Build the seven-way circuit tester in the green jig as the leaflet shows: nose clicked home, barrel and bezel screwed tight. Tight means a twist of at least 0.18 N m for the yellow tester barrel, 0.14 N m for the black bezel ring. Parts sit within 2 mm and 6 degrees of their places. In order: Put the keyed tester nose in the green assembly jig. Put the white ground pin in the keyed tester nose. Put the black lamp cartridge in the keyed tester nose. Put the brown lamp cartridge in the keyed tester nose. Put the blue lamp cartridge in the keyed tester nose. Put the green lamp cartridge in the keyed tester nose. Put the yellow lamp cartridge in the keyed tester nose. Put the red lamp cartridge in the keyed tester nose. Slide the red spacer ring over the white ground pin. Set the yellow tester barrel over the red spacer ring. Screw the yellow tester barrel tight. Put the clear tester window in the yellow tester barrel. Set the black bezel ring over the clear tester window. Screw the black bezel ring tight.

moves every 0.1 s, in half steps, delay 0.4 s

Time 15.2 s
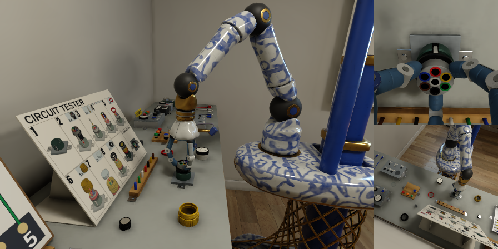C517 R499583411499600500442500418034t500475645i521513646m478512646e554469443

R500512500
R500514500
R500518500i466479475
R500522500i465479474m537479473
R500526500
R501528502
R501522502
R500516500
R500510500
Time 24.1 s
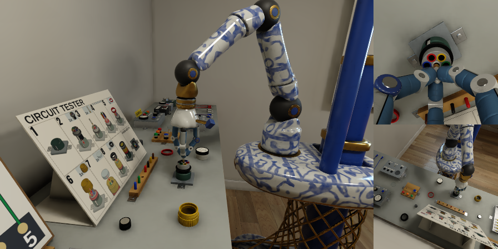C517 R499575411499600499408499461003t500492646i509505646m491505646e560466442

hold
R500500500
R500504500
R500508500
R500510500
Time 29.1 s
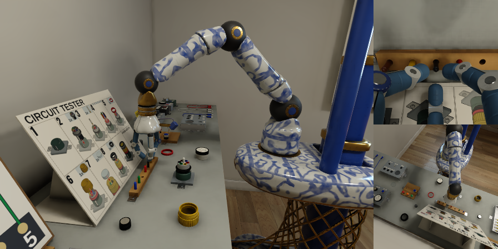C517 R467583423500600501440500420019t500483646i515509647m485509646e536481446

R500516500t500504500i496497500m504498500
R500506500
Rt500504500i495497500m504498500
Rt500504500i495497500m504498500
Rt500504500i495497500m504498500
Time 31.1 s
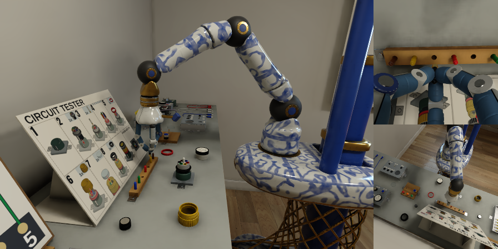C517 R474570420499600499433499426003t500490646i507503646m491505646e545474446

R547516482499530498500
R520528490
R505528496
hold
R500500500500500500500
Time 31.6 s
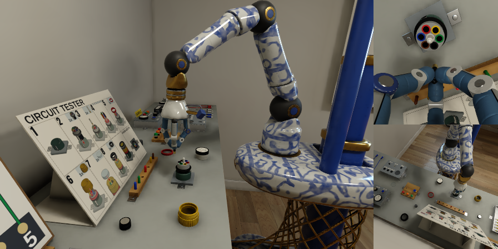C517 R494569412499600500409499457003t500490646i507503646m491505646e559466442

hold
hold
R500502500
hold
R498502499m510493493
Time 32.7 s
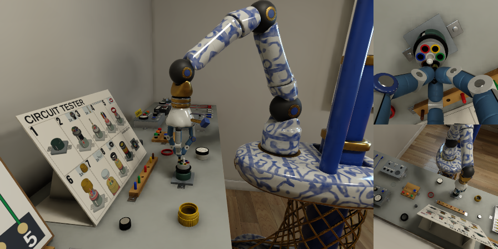C517 R495574411500600500408500460003t500490646i507504646m491505646e557467442

Rt500509495i490494494m511493494
hold
hold
R500500500
hold
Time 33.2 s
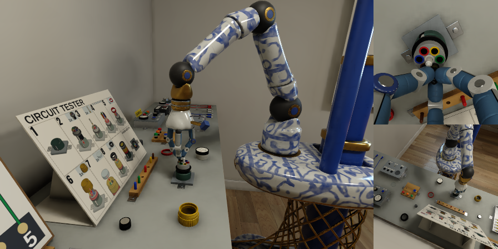C517 R495576411500600500408500460003t500490646i506503646m491505645e556467441

hold
hold
hold
R500500500
hold
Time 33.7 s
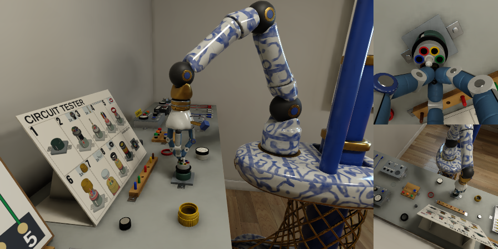C517 R495575411500600500408500460003t500490645i507503646m491505646e556467441

hold
hold
Rt500506497i494496496m507495496
Rt500501499i498499499m502499499
Rt500499500i501500500m499500500
Rt500499500i501501500m499501500
Rt500498500i502501500m498501500
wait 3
R500498500
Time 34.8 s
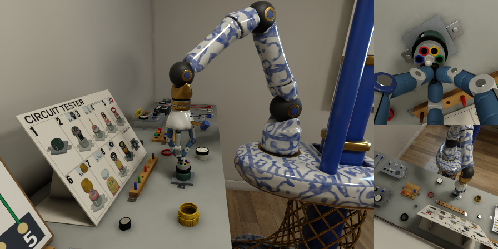C517 R495575411500600500408500460006t500488646i508504646m489506646e557467441

R501492502t500498501m501500500
R501486502t500501501i497499500m503499500
R501484502t500503501i496498500m504498500
R501484502t500504500i496498500m504498500
R501490502t500505500i496498500m504498500
Rt500505500m504498500
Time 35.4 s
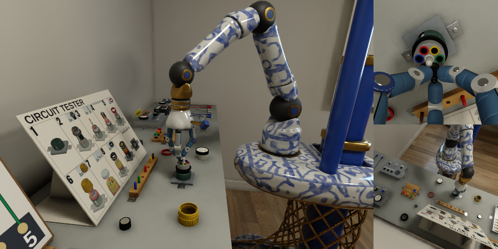C517 R495574411500600500408500460009t500487646i509505646m488506646e557467442

R500506500t500505500m504498500
R500512500t500502499i496498498m503498499
R500516500t500504497i493495496m506497496
R500520500t500505497i491495495m508495495
R500522500m508496496
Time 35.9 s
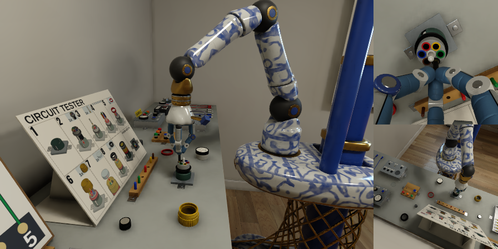C517 R495572412500600500408500460000t500492647i506504648m492504647e558466442

R500524500i493496496
R500526500
R502528499
R502528501
R501524502
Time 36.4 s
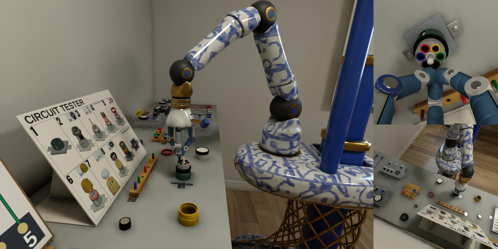C517 R495575412499600500408499460000t500493646i504502646m493503646e557467442

hold
hold
R501502502
R497484505
R484478517500492500500i491495496m507496496
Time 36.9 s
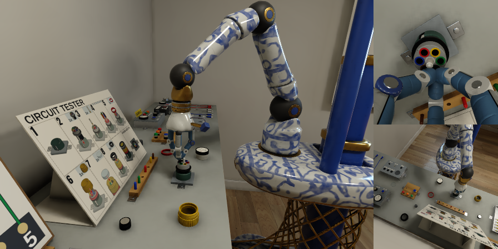C517 R495577411499600499408499460000t500493646i505503646m493504646e556468441

R468480534500480500500t500503498i495498497m504498497
R451490554500468500500t500501500i499500499m501499500
R437498569500460500500t500497500i503502499m498501500
R431502577501456502500t500492500i507504499m493504500
R431508577502456501500t500491499i508505499m492505499
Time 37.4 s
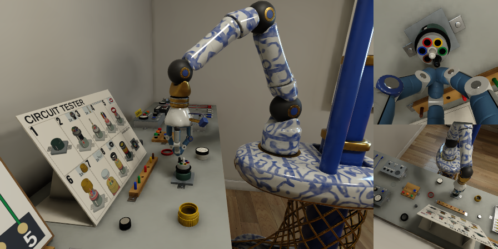C517 R492573415500600500411500454000t500493646i505503647m494503646e556467443

R439526568502464501500t500493500m493504500
R449544555500474500500
R468546534
R484538517501496502500
R495520506
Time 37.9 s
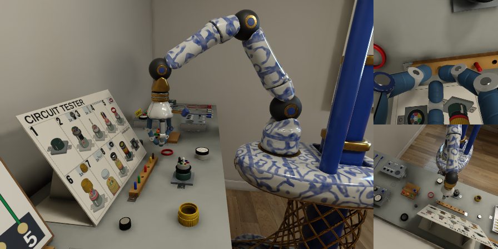C517 R473577436500600500437500422017t500483646i514508646m486508646e544474452

hold
R500500500
hold
hold
R500510500
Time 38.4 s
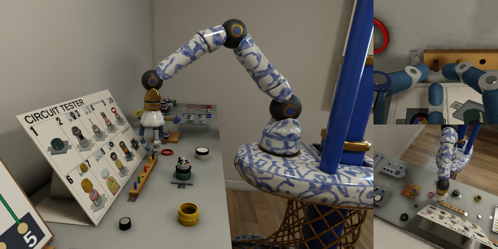C517 R469583440500600499440500420018t500483647i515509646m485509647e538479454

R500520500
R499524498
R499522498t500503500i498499500m502499500
R500514500t500505500i496498500m504497500
Rt500505500
Rt500505500i496498500m504497500
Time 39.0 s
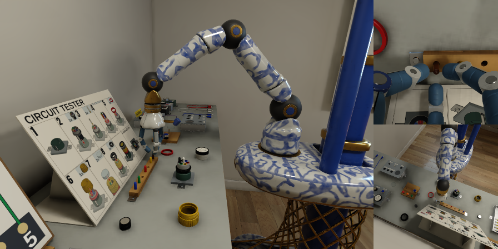C517 R469586440500600500440500420018t500483647i515509646m485509647e537480454

Rt500505500i496498500m505498500
Rt500505500i496498500m505498500
Ri496497500m505497500
Rt500503498i496497497m505497497
R500500500t500507496i491495494m509495494
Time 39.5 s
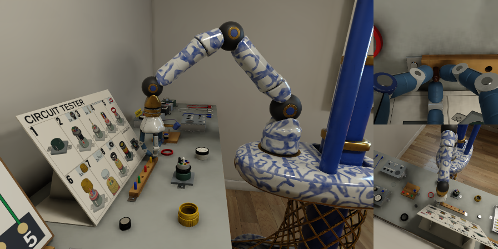C517 R469589440500600500440500420008t500489647i511507646m489506647e536481454

Rt500510494i487493491m513493491
R500496500m512493492
R500482500i488494493
R502464499
R505442496
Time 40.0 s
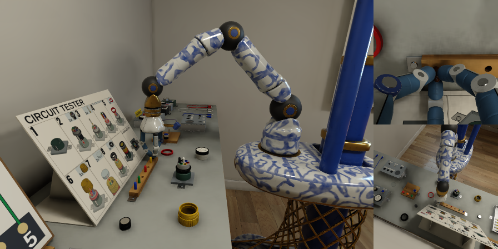C517 R469589440500600500440500420003t500491647i510505646m492505647e536481454

R512428490502502499500
R528428475502510499500
R544438460500520500500
R561462444498532501500
R570486435499540498500
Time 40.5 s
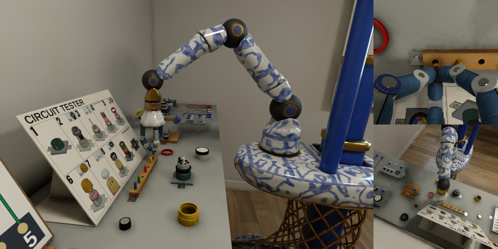C517 R470577439500600500440500420003t500492646i509505646m492504646e542476453

R574496432499544498500
R572500433499542498500
R561504444499536498500
R544512460498526499500
R523522479498514499500
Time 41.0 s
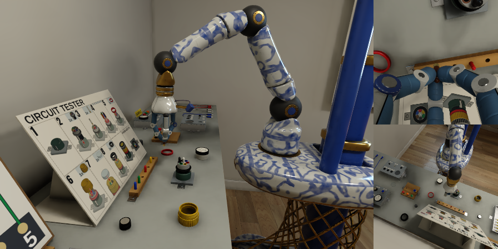C517 R485568425499600500421500439003t500492646i509505646m492504646e556467447

R508528491
R499520498
R500506500500500500500
hold
hold
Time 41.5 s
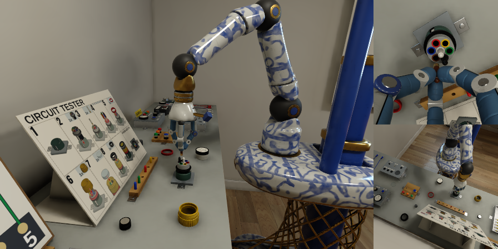C517 R497571414500600500408500461003t500492646i509505646m492504646e560465443

R499502502
R499506502
R499508502
R500508500
R500508500m512495492
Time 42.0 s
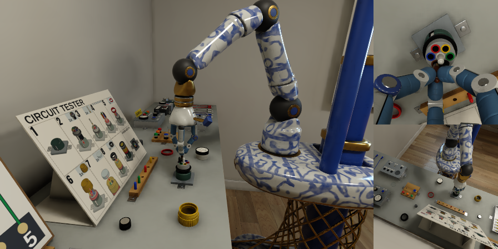C517 R497573414500600500408500461003t500492646i509505646m492504646e560466443

R500508500
R500508500
hold
hold
R500500500
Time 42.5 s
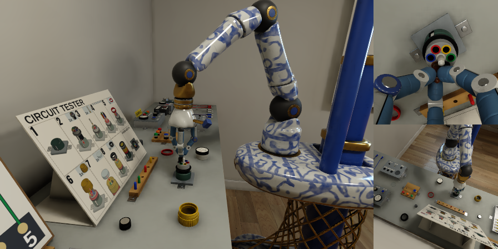C517 R497575414500600500408500461003t500492646i509505646m492505646e558466443

hold
hold
hold
R500500500
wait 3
Rt500506497i492495495m509496495
Rt500502499i498499499m503499499
Rt500499500i501500500m499500500
Rt500499500i501501500m499501500
Rt500498500i502501500m498501500
Rt500498500i502502500
Rt500498499i502502500m498501499
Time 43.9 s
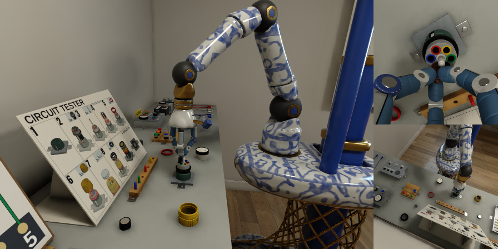C517 R497575414500600500408500461004t500492646i510506646m491505646e559466443

Rm499501500
R500498500t500499500i502502501
R500494500i502502501
R500488500t500501501i500500501m502499500
R500484500t500504501i497498501m504498501
R500484500m504498500
R500490500t500505500i496497500m504497500
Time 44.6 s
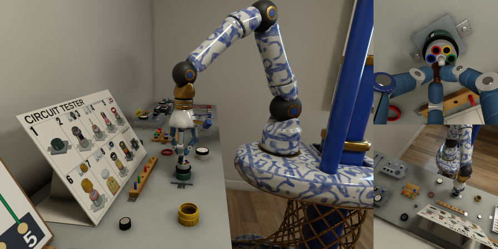C517 R497575414500600500408500461011t500488646i512507646m488507646e559466443

Rt500505500i495497500m505497500
R500504500i495497500
R500512500i495497499m504497499
R500516500t500504498i495497497m505497497
R500518500t500506496i492496494m508495494
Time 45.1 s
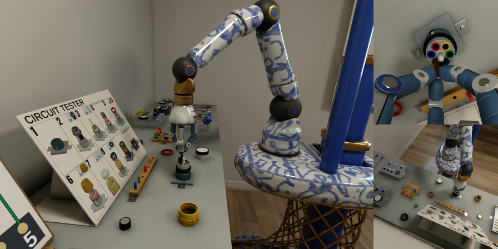C517 R497572414500600500408500461002t500493647i509505647m492505647e560465443

R500522500i493496495m508495495
R500526500t500505497
R502528501m507495496
R502530501
R500530500
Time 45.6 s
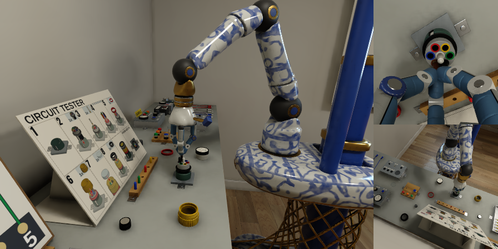C517 R497574414499600500408499461000t500496646i507504647m494504646e559466443

R500528500
hold
hold
hold
R498502501
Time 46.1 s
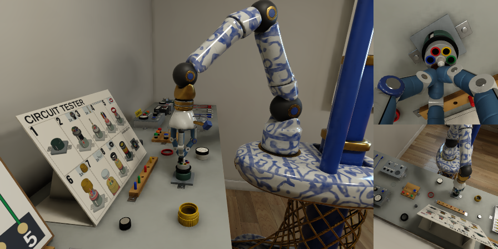C517 R497576414499600500408499461000t500495646i507503645m494503646e558466443

R495484497502498499500
R478476483500490500500
R457480469500480500500t500503498i496499498m504497497
R434492453500468500500t500500499i499500500m501499499
R420500440500460500500t500496500i504502501m497501500
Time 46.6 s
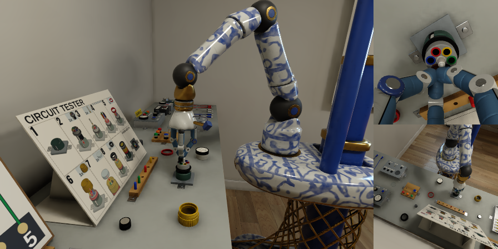C517 R497575414500600500408500460000t500495646i506503645m495503646e559466443

R412502436500458500500t500491500i508505501m493504500
R412506436501458502500t500491500i508505500m492505500
R420524442499464502500i505504500
R433542451499472502500
R455546468499484502500i501501500
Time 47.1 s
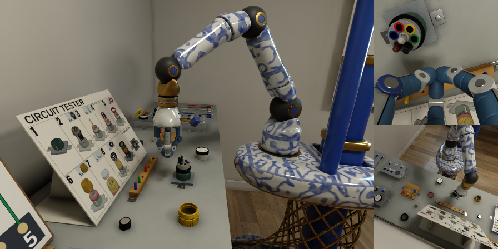C517 R481573402501600500422500437002t500491647i509504646m493504646e543476438

R476540484m499500500
R492524494
hold
hold
hold
